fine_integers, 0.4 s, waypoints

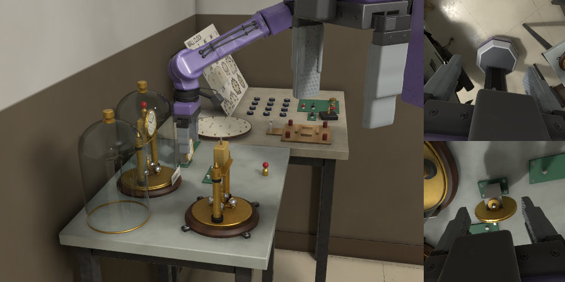R 370 -639 64, 0 0 -100, -63 -77 0, 78. L 531 125 414, 0 0 -100, 0 -100 0, 94. Base. Camera 836 473 551, -40 -84 -37, -90 44 -2
37029,-63892,6389,-29575,10550,-7,7794,53123,12494,41410,-31409,-4,-8,9400,0,0,0

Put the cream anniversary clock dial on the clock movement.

36993,-63893,5209,-29578,10546,-61,7794,53109,12531,41415,-31409,-3,-7,9400,5,0,-1
